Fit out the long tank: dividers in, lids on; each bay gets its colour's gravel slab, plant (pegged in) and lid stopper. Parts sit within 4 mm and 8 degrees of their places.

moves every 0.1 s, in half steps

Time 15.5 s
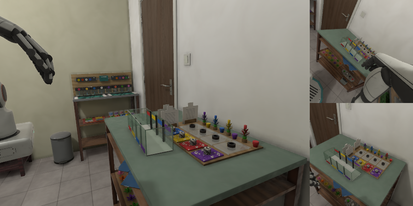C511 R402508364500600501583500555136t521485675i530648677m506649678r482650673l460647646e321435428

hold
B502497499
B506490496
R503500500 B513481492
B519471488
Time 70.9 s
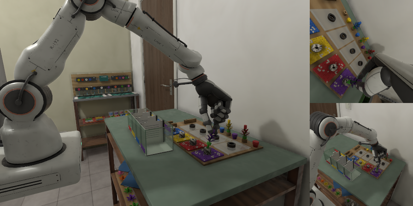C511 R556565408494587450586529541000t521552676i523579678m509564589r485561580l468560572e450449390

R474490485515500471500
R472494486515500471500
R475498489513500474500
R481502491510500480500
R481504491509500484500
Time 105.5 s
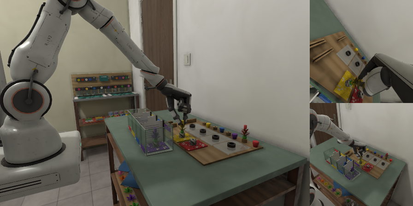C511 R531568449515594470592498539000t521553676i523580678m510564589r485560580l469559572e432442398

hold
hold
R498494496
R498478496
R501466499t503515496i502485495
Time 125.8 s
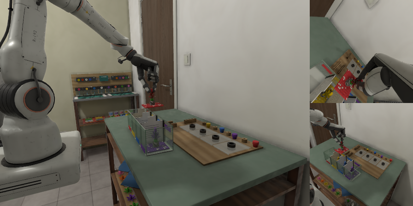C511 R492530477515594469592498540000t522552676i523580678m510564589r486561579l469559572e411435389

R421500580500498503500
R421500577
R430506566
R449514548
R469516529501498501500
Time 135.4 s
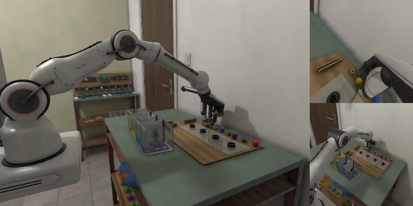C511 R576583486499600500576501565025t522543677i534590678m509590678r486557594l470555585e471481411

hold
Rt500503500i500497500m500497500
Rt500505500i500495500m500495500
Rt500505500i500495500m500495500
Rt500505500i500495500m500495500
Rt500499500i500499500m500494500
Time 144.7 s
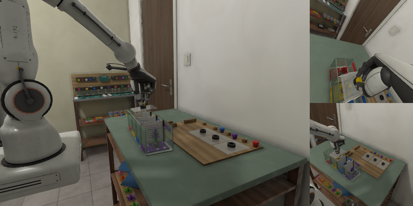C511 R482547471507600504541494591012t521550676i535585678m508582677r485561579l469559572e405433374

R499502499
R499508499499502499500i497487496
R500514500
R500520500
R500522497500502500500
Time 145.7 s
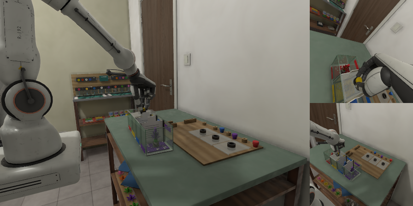C511 R481554471507600502542495590012t521550676i535585678m508582677r485561579l469559572e407434377

R501504499498500506500
R507506501498500509500
R507504501498500509500
R506504500
Rt502525491i497486495m500488494
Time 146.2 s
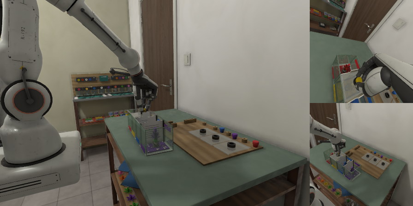C511 R482555471501600500542499591012t521550676i535584678m508582677r485561579l469559572e410434379

Rt503528489i497484494m500486493
Rt503531488i496483494m500485492
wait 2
Rt502519494i498490497m499491496
R499500499t500503499i500498499m500498499l500500501
Rt500499500i500501500m500501500l500500501
Rt500499500i500501500m500502500l501500500
Rt500498500i500502500m500502500l501500500
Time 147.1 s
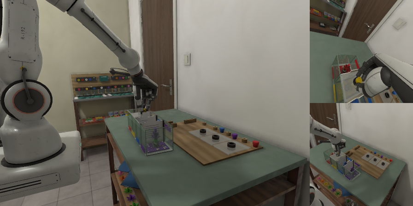C511 R482555471501600500542499591016t521547677i535586679m508583677r485561579l468560572e410434379

Rt500498500i500502500m500503500
Rt500495499i499505499m501507500r500498503l501498503
Rt500496500m501508501r501496505
Ri499502500m501508501r500497510l501497508
Rm500502500r500500506l501499505
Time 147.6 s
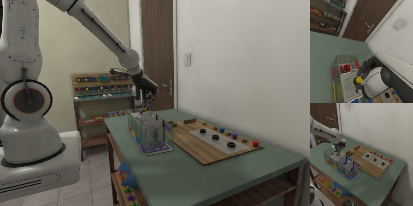C511 R482556471501600500542500591028t521542677i534591678m509592678r486558587l469556578e410434379

R505480497m500499500r500499505
R514454496r500500503l501500502
R542452495500502500500r500500503l500500502
R578474494499506501500r500500503l500500502
R599500491499508501500r500500503l500500502
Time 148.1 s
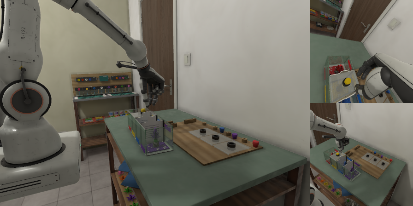C511 R491548471501600500544500590027t521542677i534591678m509590678r486558591l469556581e412434380

R604512491500508500500l501500502
R604520491501508499500r500500502l501500502
R604524491501508499500
R601526491501508499500l500499501
R601526491500508497500l500499501
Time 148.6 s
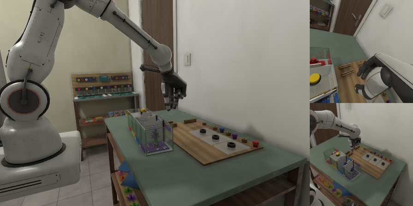C511 R522554469499600500551501586027t521542677i534591678m509590678r486557594l470556584e431440389

R601528491500508497500
R601526491500508497500
R599526491503508497500
R601526491503510497500
R600526493501510496500
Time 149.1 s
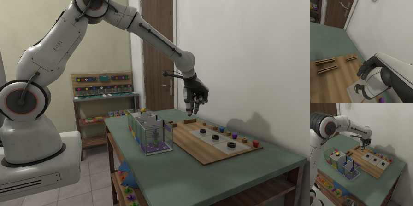C511 R549562467498600500557501582027t521542677i534591678m509590678r486557594l469555584e450451395

R600526493500508497500
R602526494500508497500
R600526493503508497500
R600526493503508497500
R601526491501508496500
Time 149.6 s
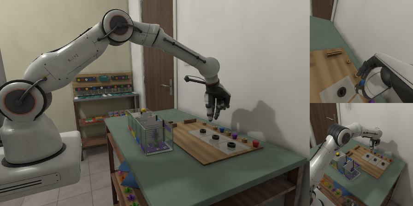C511 R576569465498600500563502578027t521542677i534591678m509590678r486557594l469555584e468469399

R583526494501506496500
R555528495501504496500
R528522498
hold
hold
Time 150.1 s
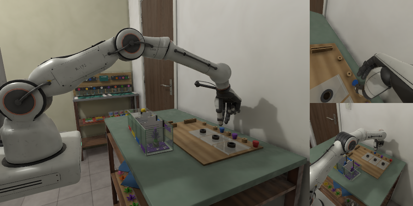C511 R587575464499600500565501576027t521542677i534591678m509590678r486557594l469555584e477483400

hold
hold
R499500499
hold
R497500500
hold
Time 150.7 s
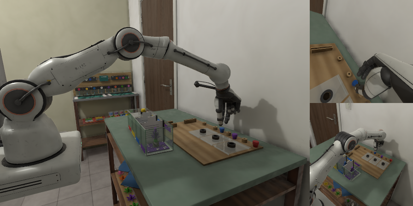C511 R587575464500600500565500576027t521542677i534591678m509590678r486557594l469555584e477482400

hold
hold
R499516499
R499536499
R499542499
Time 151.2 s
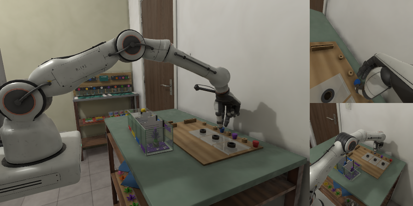C511 R587580465499600500565500576027t521542677i534591678m509590678r486557594l469555584e478484400

R500530497
R497516497
hold
hold
hold
Rt500503500i499496500m500497500
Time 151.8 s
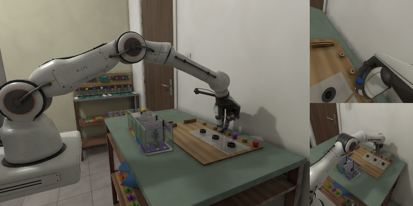C511 R587584464500600500565500576027t521542677i534591678m509590678r486557594l469555584e478485400

Rt500505500i499494500m500495500
Rt500505500i500494500
Rt500505500i500494500m500495500
Rt500499500i500499500m500495500
Rt501511497i499494498m499495498r500500498l501500499
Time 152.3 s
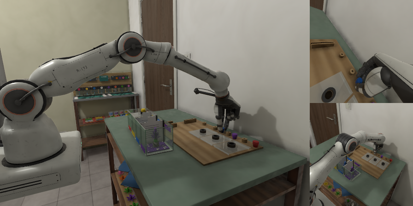C511 R587583464500600500565500576017t521546677i534584679m509585679r486557594l469555584e478485400

Rt502524492i498489496m499490495r500500496l501501496
Rt503530489i498487495m499489494r500500496
Rt502523492i498490496m499491495r500500496l501501496
Rt502523492i498488496m499489495r500500496l501501497
Rm500488495r500500496l501501497
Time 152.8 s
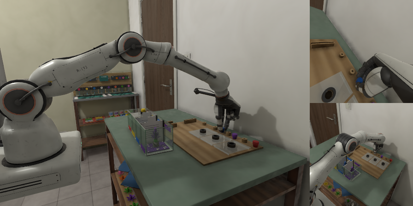C511 R587584464500600500565500576013t522549676i534583678m508585677r486557589l470557579e478485400

Rt502524492r500501496l500501497
Ri497488496m500487495r500501496l500501497
Rt502525491i497487495m499487494r500501496l500501497
Rm499486494r500501496l500501497
Rt502526491r499501496l500501497
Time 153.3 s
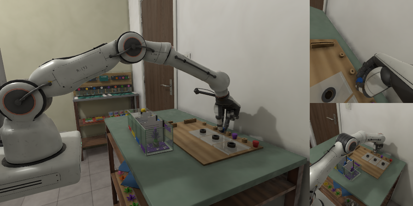C511 R587583464500600500565500576013t522549676i534582678m509584678r486558583l470558574e478485400

R499496499t502527490r499501497
Ri497486495r499502498
Rt502528490m499485493
Rt502529489i496486495r500502499
hold
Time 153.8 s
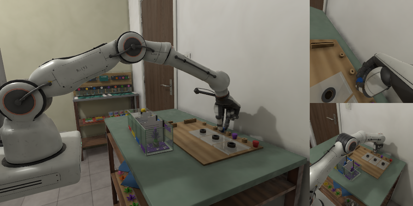C511 R587583464500600500565500576012t522550676i535582678m508584678r486560580l469559572e478485400

R494484498t503530489i496486495m500484493
R487462497503498500500t503530488i497485494m500484492
R471450493508492497500i497484494
R448460486515482492500
R431476481518476489500
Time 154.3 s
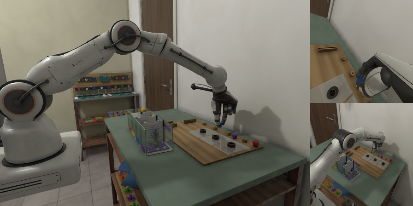C511 R581575464503600506559493580011t522551676i535582678m508585678r486561579l469559572e473475397

R425484479519476490500
R424492480519476490500
R427496483519476490500
R438506485517480493500
R458516490513486498500
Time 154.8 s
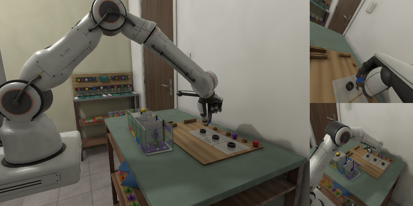C511 R563573460512596524540474588011t522551676i535582678m508584678r486561579l469559572e465461390

R478518494508492499500t501529489m500483492
R491510498
hold
R497498500499498501500
hold
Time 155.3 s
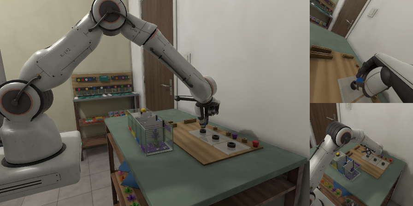C511 R560575460511596527536471588011t522550676i535582678m508584678r486561579l469559572e466462389

R499498499
hold
R497500497
R496506499
R494510498
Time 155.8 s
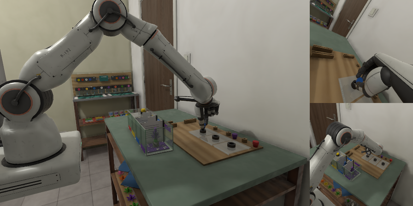C511 R560577460511596527536471589011t522550676i535582678m508584678r486561579l469559572e466462389

R496508499
R497504497
R498502496
R495500493
R495500493
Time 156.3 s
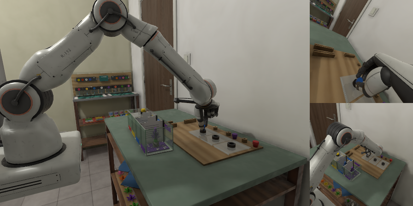C511 R559578459511596527536471589011t522550676i535582678m508584678r486561579l469559572e466463389

R497498497492500503500t500529488
R500498506478500510500
R505496515470500513500
R507498517464500513500
R505498512472500510500
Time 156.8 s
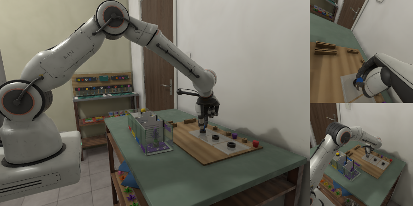C511 R560579460501600505537495593011t522550676i535582678m508584678r486561579l469559572e467464393

R502500507483502504500
Rt500529489i496484494
R499500499
hold
hold
hold
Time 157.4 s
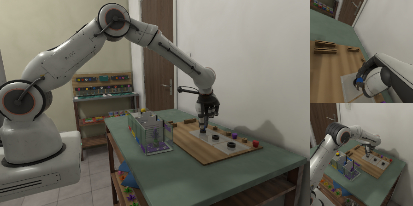C511 R560579461500600500538500592011t521550676i534581678m508584678r486561579l469559572e467466396

R499508499
R499518499
R499524499
R499524499
R497524497499498501500
